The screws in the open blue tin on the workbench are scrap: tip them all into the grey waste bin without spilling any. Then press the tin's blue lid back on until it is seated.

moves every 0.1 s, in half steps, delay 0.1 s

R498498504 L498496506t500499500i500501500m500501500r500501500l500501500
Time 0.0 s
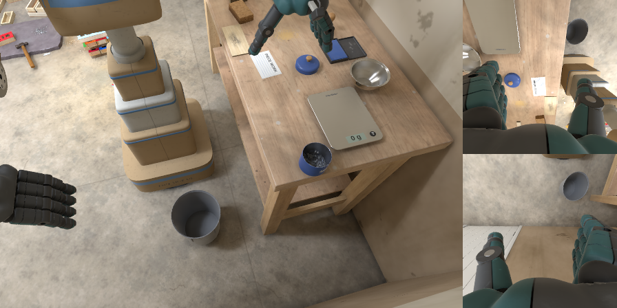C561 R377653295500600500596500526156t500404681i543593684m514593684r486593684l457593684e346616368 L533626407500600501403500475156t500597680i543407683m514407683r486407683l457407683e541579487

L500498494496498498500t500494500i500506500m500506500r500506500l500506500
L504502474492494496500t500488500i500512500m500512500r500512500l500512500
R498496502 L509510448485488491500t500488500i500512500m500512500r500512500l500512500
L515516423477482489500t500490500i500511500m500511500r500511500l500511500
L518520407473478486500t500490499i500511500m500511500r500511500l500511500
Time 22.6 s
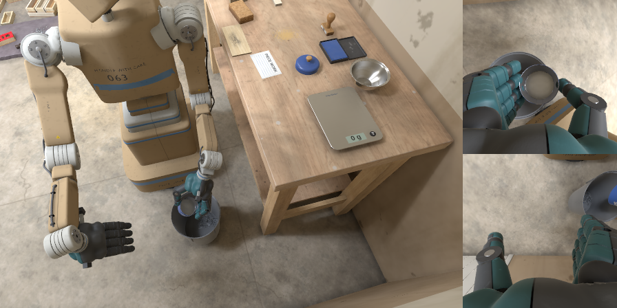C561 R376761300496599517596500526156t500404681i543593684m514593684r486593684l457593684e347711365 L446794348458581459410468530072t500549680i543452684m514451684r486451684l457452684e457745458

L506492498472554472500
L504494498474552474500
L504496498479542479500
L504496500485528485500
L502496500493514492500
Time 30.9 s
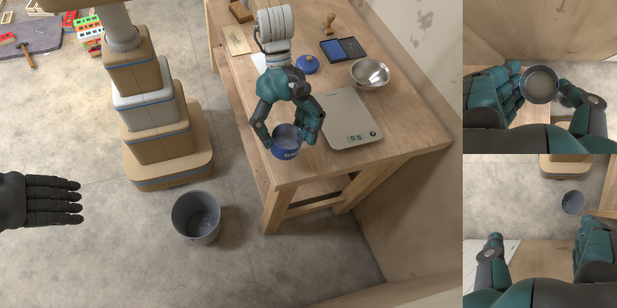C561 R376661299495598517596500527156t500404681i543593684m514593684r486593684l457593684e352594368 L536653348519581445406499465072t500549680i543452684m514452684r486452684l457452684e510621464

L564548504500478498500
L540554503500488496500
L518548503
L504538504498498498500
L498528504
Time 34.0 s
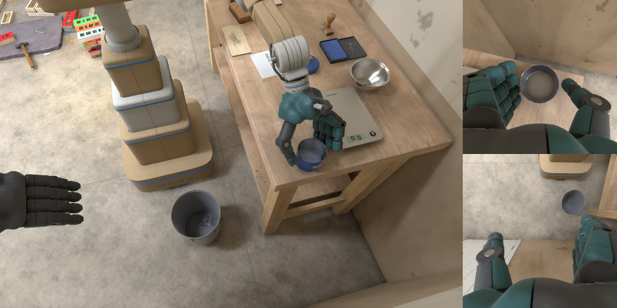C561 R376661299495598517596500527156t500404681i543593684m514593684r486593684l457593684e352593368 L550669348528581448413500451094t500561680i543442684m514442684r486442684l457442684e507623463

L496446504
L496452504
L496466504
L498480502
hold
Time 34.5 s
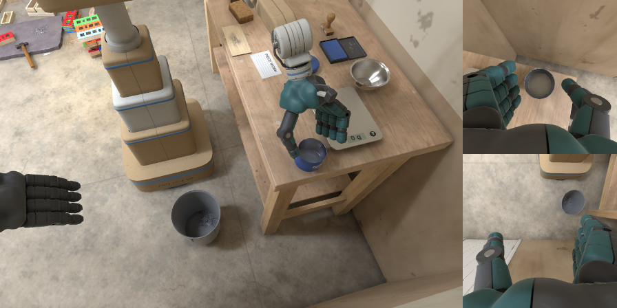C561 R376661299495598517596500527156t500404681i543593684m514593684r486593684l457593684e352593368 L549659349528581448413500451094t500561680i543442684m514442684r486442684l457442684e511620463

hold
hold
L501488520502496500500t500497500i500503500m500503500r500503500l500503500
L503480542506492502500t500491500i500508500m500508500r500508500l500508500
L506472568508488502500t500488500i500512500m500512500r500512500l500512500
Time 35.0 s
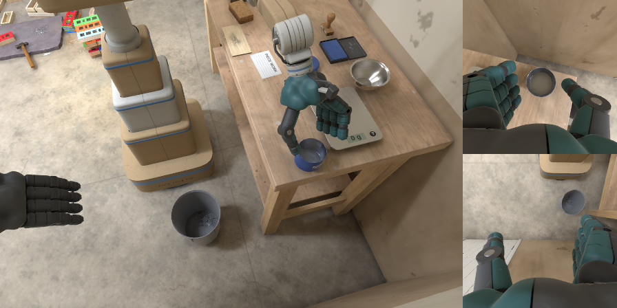C561 R376661299495598517596500527156t500404681i543593684m514593684r486593684l457593684e352593368 L550657353529582451414500449089t500559680i543444684m514444684r486444684l457444684e513619466

L511466587510482505500t500488500i500512500m500512500r500512500l500512500
L514470599512480505500t500488500i500512500m500512500r500512500l500512500
L514476601514480505500t500498500i500501500m500501500r500501500l500501500
L514486603514480505500t500494500i500502500m500502500r500502500l500502500
L513490605514478505500t500498500i500503500m500503500r500503500l500503500
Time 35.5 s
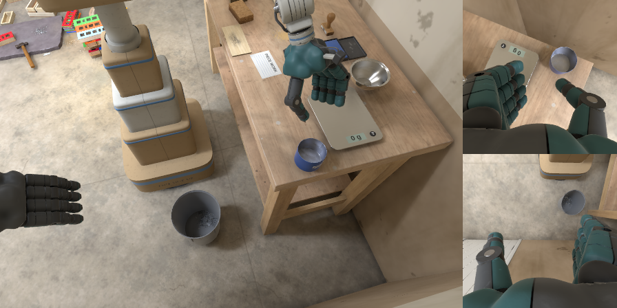C561 R376661300495598517596500526156t500404681i543593684m514593684r486593684l457593684e352593368 L554651379534587465425503434066t500548680i543456684m514456684r486456684l457456684e523609484

L513494605514478507500t500495500i500505500m500505500r500505500l500505500
L516494603514480507500t500495500i500505500m500505500r500505500l500505500
L515496605514480505500t500497500i500501500m500501500r500501500l500501500
L515496607514480505500t500490498i500504499m500504499r500504499l500504499
L513500605514480505500t500499500i500501500m500501500r500501500l500501500
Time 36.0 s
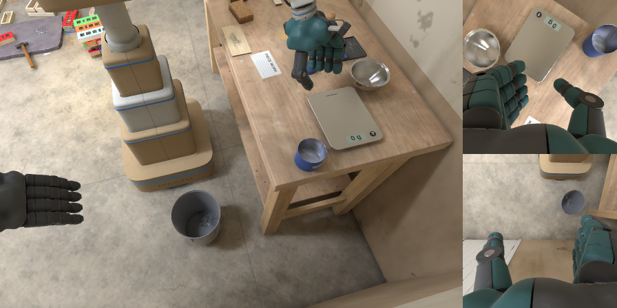C561 R376661300495598517596500526156t500404681i543593684m514593684r486593684l457593684e352593368 L558651407535592482438508422056t500543680i543461684m514461684r486461684l457461684e531589502

L515504605514478505500t500494499i500504499m500504499r500504499l500504499
L516506603514480505500t500501501i500499500m500499500r500499500l500499500
L514508603514480505500i500499500m500499500r500499500l500499500
L512508593512482505500
L509506577510484505500
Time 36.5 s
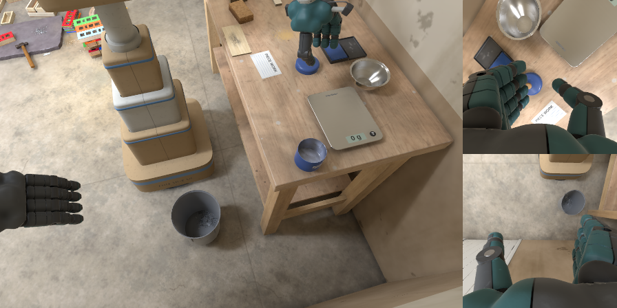C561 R376661300496598517596500526156t500404681i543593684m514593684r486593684l457593684e352593368 L562655433532595499453515413053t500541680i543462683m514462683r486462683l457462683e535562512

L506502557508490502500
L504498536504494502500
L501496522502496500500
L499494512502498500500
L498494508
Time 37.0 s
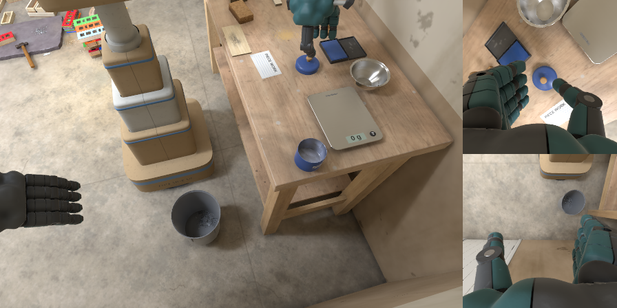C561 R376661300495598517596500527156t500404681i543593684m514593684r486593684l457593684e352593368 L563657442531595505459518411054t500541681i543462683m514462683r486462683l457462683e535553512

hold
hold
hold
L498502504t500495500i500505500m500505500r500505500l500505500
L500514504
L500528504t500495500
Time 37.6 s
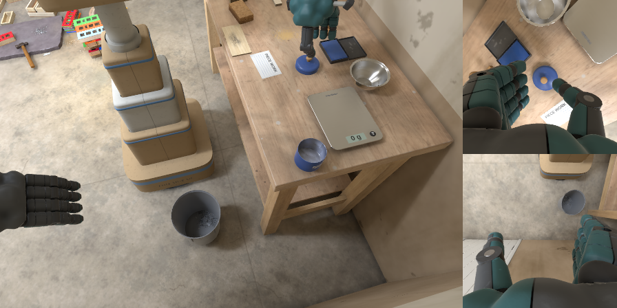C561 R376661300496598517596500527156t500404681i543593684m514593684r486593684l457593684e352593368 L563658442530595505459518411048t500539681i543465683m514465683r486465683l457465683e535558514

L498538504t500495500i500504500m500504500r500504500l500504500
L496538504t500494499i500504500m500504500r500504500l500504500
L496532504i500504500m500504500r500504500l500504500
L498524502t500495500i500504500m500504500r500504500l500504500
L498518502t500495500i500504500m500504500r500504500l500504500
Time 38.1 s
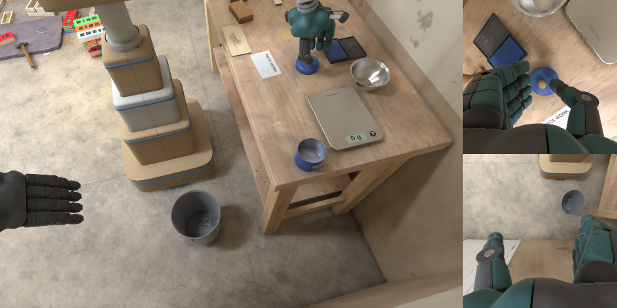C561 R376661300495598517596500527156t500404681i543593684m514593684r486593684l457593684e352593368 L563669442530595505458518411037t500533680i543470683m514470683r486470683l457470683e530578517

L498510502i500504500m500504500r500504500l500504500
L498504504t500495500i500504500m500504500r500504500l500504500
Lt500495500i500504500m500504500r500504500l500504500
Li500504500m500504500r500504500l500504500
Lt500496500i500504500m500504500r500504500l500504500
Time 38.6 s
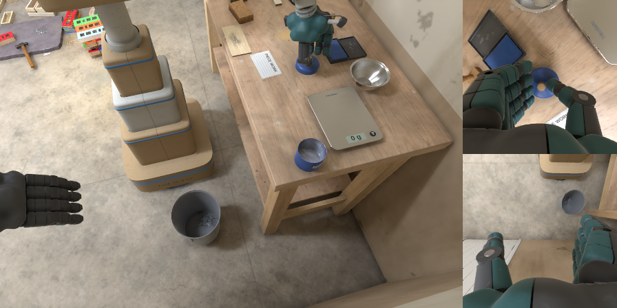C561 R376661300495598517596500527156t500404681i543593684m514593684r486593684l457593684e352593368 L563671442530595505458518411023t500526680i543478683m514478683r486478683l457478683e529582518

Lt500496500i500504500m500504500r500504500l500504500
Lt500496500i500504500m500504500r500504500l500504500
Lt500496500i500504500m500504500r500504500l500504500
Lt500496500i500504500m500504500r500504500l500504500
Lt500496500i500504500m500504500r500504500l500504500
Lt500495500i500504500m500504500r500499500l500504500
Lt500495500i500505500m500505500l500505500
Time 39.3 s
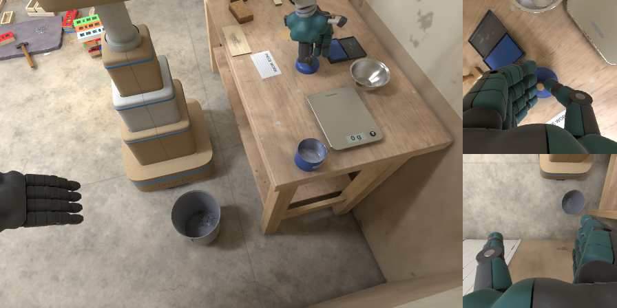C561 R376661300495598517596500527156t500404681i543593684m514593684r486593684l457593684e352593368 L563671442530595504458517411014t500523681i543483683m514483683r486483684l457483683e529581518

Lt500494500
Lt500493500i500505500m500505500l500505500
Li500506500m500506500l500506500
Lt500492498
Lt500491498i500507499m500507499l500507499
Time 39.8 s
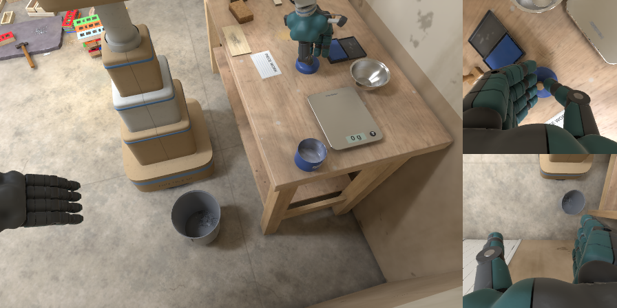C561 R376661300495598517596500527156t500404681i543593684m514593684r486593684l457593684e352593368 L563670442530595504458517411012t500521682i543483685m514483685r486483685l457483685e529581518

Lt500490498i500508499m500508499l500508499
hold
Lt500490498
L500500502i500509499m500509499l500509499
L500494498t500491497i500505498m500505498r500505498l500505498
L499486492t500485494i500508497m500508497r500508497l500508497
L495472478500502498500t500480491i500510496m500510496r500509496l500510496
L492458463500508498500t500478489i500510496m500510496r500510496l500510496
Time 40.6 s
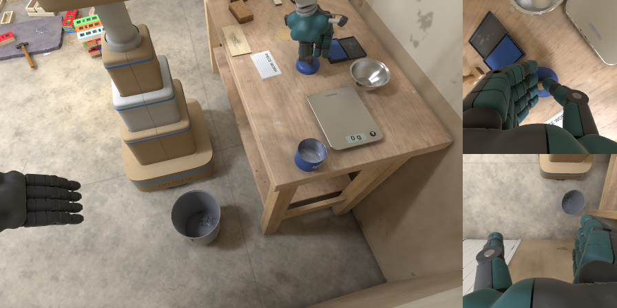C561 R376661300495598517596500527156t500404681i543593684m514593684r486593684l457593684e352593368 L563669440530595504458517411008t500519682i543486685m514486685r486486685l457486685e530581516

L489446447500518498500
L488442435500526500500t500479490
L489448423500530500500
R498496504 L487458415500532500500
L486470411500532500500
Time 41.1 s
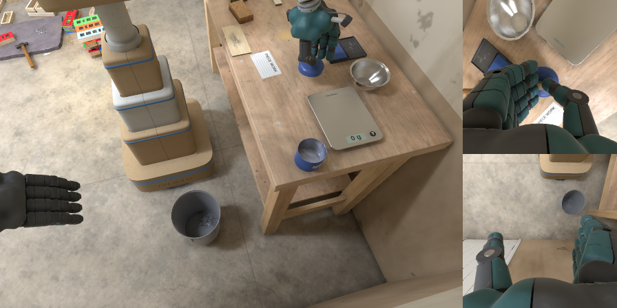C561 R376661300495598517596500527156t500404681i543593684m514593684r486593684l457593684e352593368 L561656423531595498441518421006t500518681i543486684m514486684r486486684l457486684e532585505

L486480409500532500500
L486486409498530500500
L486486409498530498500
L484484409500532498500
L484484407500532498500
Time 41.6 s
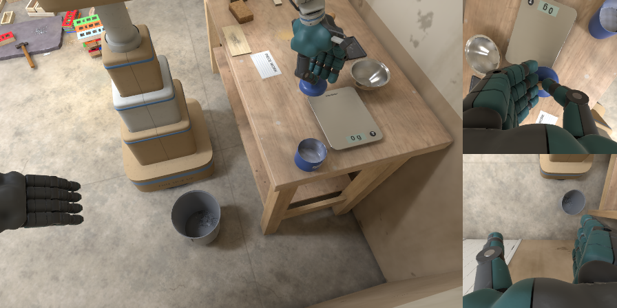C561 R376661299495599517596500527156t500404681i543593684m514593684r486593684l457593684e352593368 L557652397529595489420518443006t500518681i543486684m514486684r486486684l457486684e527603484

L486486407498532498500
L486488407498532500500
L486490409498530500500
L486492407498530498500
L486496409498532498500
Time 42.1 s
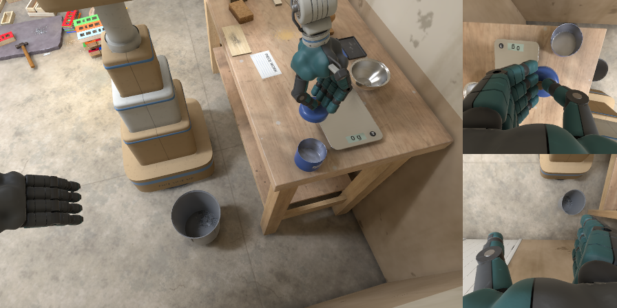C561 R376661299495599516596500527156t500404681i543593684m514593684r486593684l457593684e352593368 L554650371523595482406517469006t500518681i543486684m514486684r486486684l457486684e520610459

L486500409498532498500
L487502421498526498500
L490502435498522498500
L493500455496514498500
L496498474
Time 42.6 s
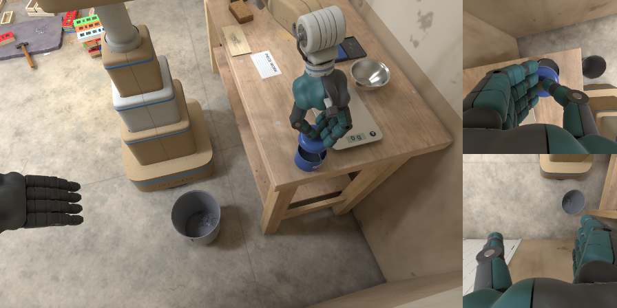C561 R376661299495599517596500527156t500404681i543593684m514593684r486593684l457593684e352594368 L551651348518595476402517494006t500518681i543486684m514486684r486486684l457486684e513608441

L497498490
L498496496
hold
hold
hold
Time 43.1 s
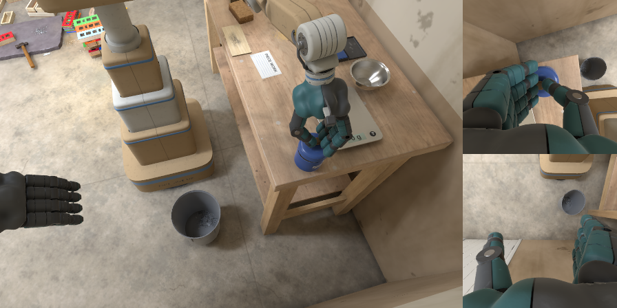C561 R376661299495598517596500527156t500404681i543593684m514593684r486593684l457593684e352593368 L551651345519595475402518494006t500518681i543486684m514486684r486486684l457486684e512608440

hold
hold
L498494506
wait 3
R496496508 L496498502
L496500502502500500500
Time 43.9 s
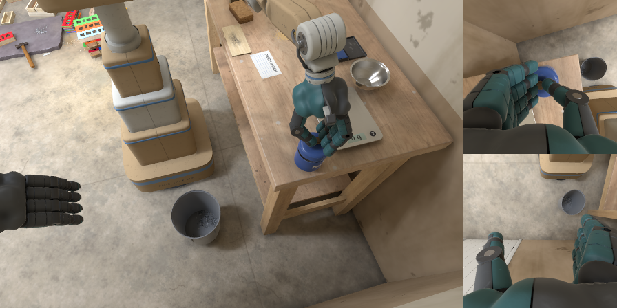C561 R376661299495598517596500527156t500404681i543593684m514593684r486593684l457593684e352594368 L551651346519595475402518494006t500518681i543486684m514486684r486486684l457486684e512608440

L496502504504500500500
L498502504
L498504504
L498504504502500498500
L496504502
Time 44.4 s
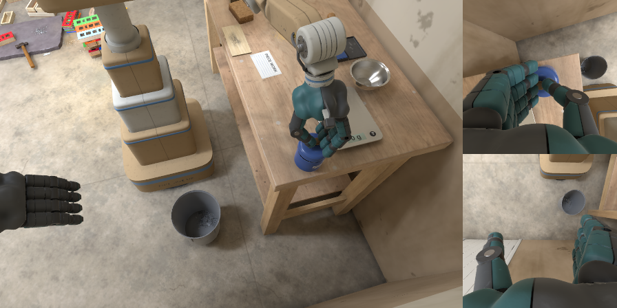C561 R376661299495598517596500527156t500404681i543593684m514593684r486593684l457593684e351594368 L551653346519595477402518495006t500518681i543486684m514486684r486486684l457486684e511608439

L496504502500500500500t500480491r500511495
L498506504
L498506504
L496506502
L496506502
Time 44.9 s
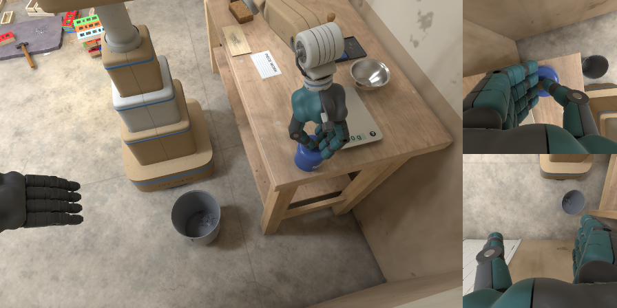C561 R376661299495598517596500527156t500404681i543593684m514593684r486593684l457593684e351594368 L551656346519596477402518495006t500518681i543486684m514486684r486486684l457486684e511609439

L498506504
L498506504
L498504504
L498504504
L498506504
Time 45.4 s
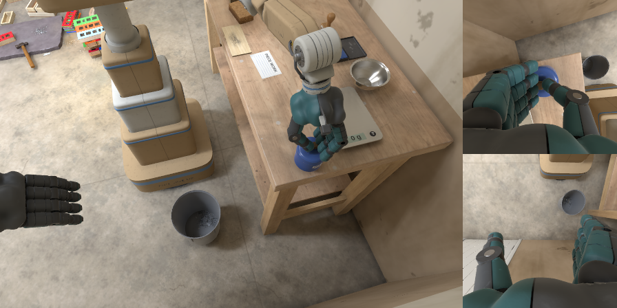C561 R376661299495598517596500526156t500404681i543593684m514593684r486593684l457593684e351594368 L551658346519595477402518495006t500518681i543486684m514486684r486486684l457486684e510610439

L498508504
L498512504
L498496502500500500500
L498496504
hold
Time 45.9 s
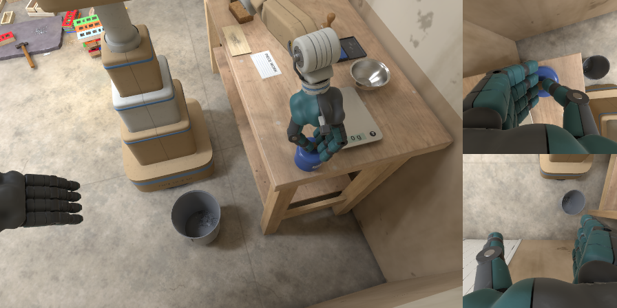C561 R376661299495598517596500527156t500404681i543593684m514593684r486593684l457593684e352593368 L551658346519595477402519495006t500518681i543486684m514486684r486486684l457486684e510610439

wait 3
Lt500482493i500508497m500508497r500509496l500508497
Lt500492497i500504498m500504498r500504498l500504498
Lt500501500i500499500m500499500r500499500l500499500
Li500499500m500499500r500499500l500499500
Lt500501500i500498500m500498500r500498500l500498500
Lt500502500i500498500m500498500r500498500l500498500
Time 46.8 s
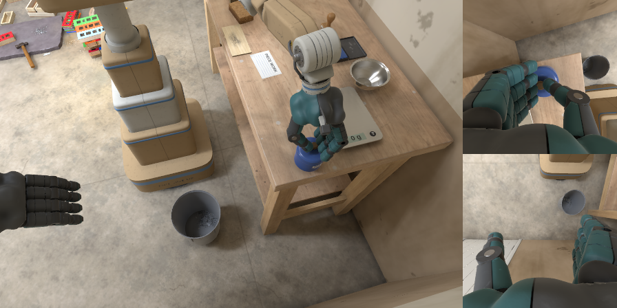C561 R376661299495598517596500527156t500404681i543593684m514593684r486593684l457593684e351594368 L551658346519595477402518495011t500521682i543483684m514483684r486483684l457483684e510610439

L500498504t500504500i500496500m500496500r500496500l500496500
Lt500509499i500492499m500492499r500492499l500492499
Lt500516498i500488499m500488499r500486499l500488499
Lt500522498i500486499m500486499r500485499l500486499
Lt500523499i500484500m500484500r500484500l500484500
L496494502500500500500t500515500i500486500m500486500r500486500l500486500
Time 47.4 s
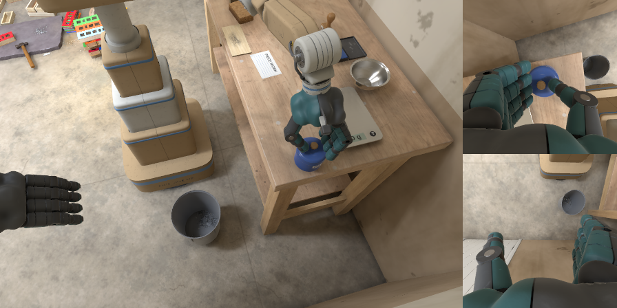C561 R376661299495598517596500527156t500404681i543593684m514593684r486593684l457593684e351594368 L551659346519595477402518495045t500538680i543467684m514467684r486467684l457467684e510610439

Lt500507500
hold
hold
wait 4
L498490502
L498486502
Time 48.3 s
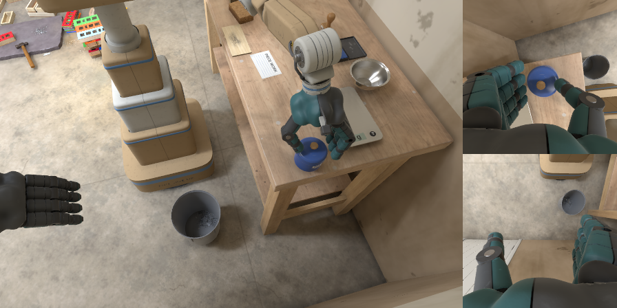C561 R376661299495598517596500526156t500404681i543593684m514593684r486593684l457593684e351594368 L551659346519596477402518495061t500545680i543458684m514458684r486458684l457458684e510610439

L496474504498500498500
L494460508496500498500
L487444519490500493500
L476436533483500489500
L467436546481500487500
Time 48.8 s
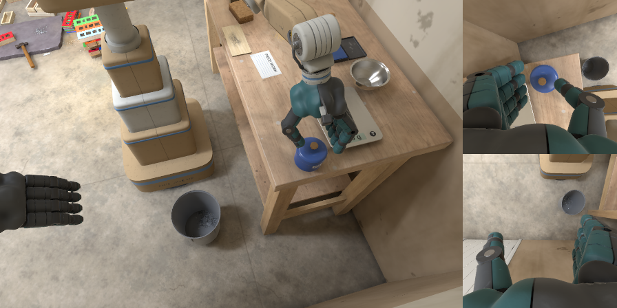C561 R376661299495598517596500527156t500404681i543593684m514593684r486593684l457593684e351594368 L549649348523593472403522494061t500545680i543458684m514458684r486458684l457458684e513611447

L463442552481500487500
L469456542485500489500
R498496506 L478472529490500493500
L487484513
hold
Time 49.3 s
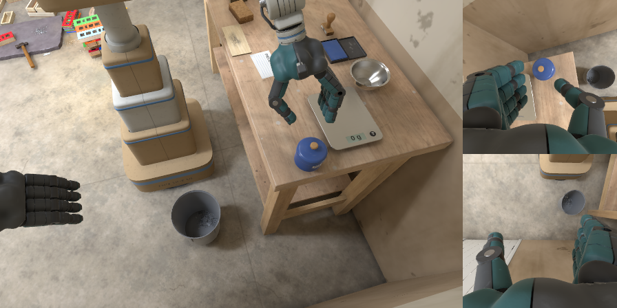C561 R376661300496598517596500526156t500404681i543593684m514593684r486593684l457593684e352593368 L542637358533585459406531490061t500545680i543458684m514458684r486458684l457458684e516615462

hold
hold
hold
hold
hold
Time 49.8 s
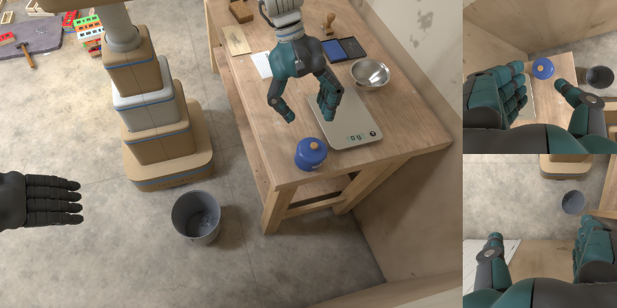C561 R376661300495598517596500527156t500404681i543593684m514593684r486593684l457593684e352594368 L542637358532586460405531490061t500545680i543458684m514458684r486458684l457458684e516614462

hold
L498496502
hold
hold
hold
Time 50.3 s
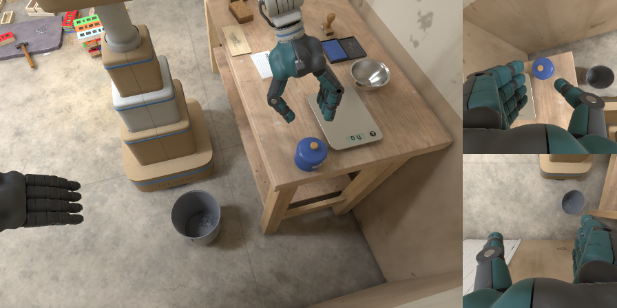C561 R376661300495598517596500527156t500404681i543593684m514593684r486593684l457593684e352594368 L542637358532586460405531490061t500545680i543458684m514458684r486458684l457458684e516614462

hold
hold
hold
hold
hold
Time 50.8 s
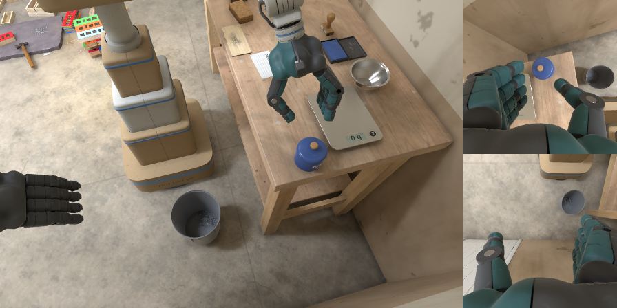C561 R376661300495598517596500527156t500404681i543593684m514593684r486593684l457593684e351594368 L542637358532586460405531490061t500545680i543458684m514458684r486458684l457458684e516614462

done
